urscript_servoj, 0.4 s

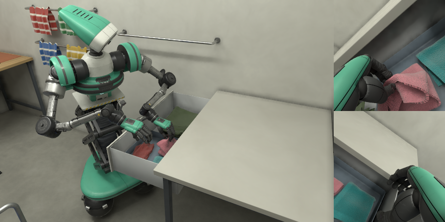R joints 49 32 -47 113 38 -59 25, 538 7 237, 15 26 -95, 80 54 27, 60, tips 15 10 125, 21 84 126, 4 84 125, -12 85 121, -28 86 109. L joints 27 52 -60 124 -17 -86 93, 453 213 92, 28 14 -95, -85 -42 -31, 0, tips 17 -45 122, 21 -60 127, 4 -58 125, -12 -52 122, -28 -54 109. Torso joints 181. Base. Camera 1454 -457 976, -72 48 -50, 57 82 -4
servoj([0.8536, 0.5657, -0.8205, 1.9667, 0.6673, -1.0257, 0.4376]) # right
rq_move(97) # right
set_thumb([0.015, 0.010, 0.125]) # right
set_index([0.021, 0.084, 0.126]) # right
set_middle([0.004, 0.084, 0.125]) # right
set_ring([-0.012, 0.085, 0.121]) # right
set_little([-0.028, 0.086, 0.109]) # right
servoj([0.4754, 0.9005, -1.0396, 2.1637, -0.3045, -1.5013, 1.6280]) # left
rq_move(255) # left
set_thumb([0.017, -0.045, 0.122]) # left
set_index([0.021, -0.060, 0.127]) # left
set_middle([0.004, -0.058, 0.125]) # left
set_ring([-0.012, -0.052, 0.122]) # left
set_little([-0.028, -0.054, 0.109]) # left
set_torso([0.181])
set_base([0.000, 0.000, 0.0000])

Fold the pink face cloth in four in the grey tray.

rq_move(96) # right
set_thumb([0.015, 0.009, 0.125]) # right
set_index([0.021, 0.084, 0.125]) # right
servoj([0.4604, 0.8966, -1.0279, 2.1655, -0.2368, -1.4928, 1.6203]) # left
set_thumb([0.018, -0.059, 0.115]) # left
set_index([0.020, -0.045, 0.121]) # left
set_middle([0.005, -0.052, 0.123]) # left
set_ring([-0.012, -0.053, 0.122]) # left
set_base([0.000, 0.000, -0.0003])
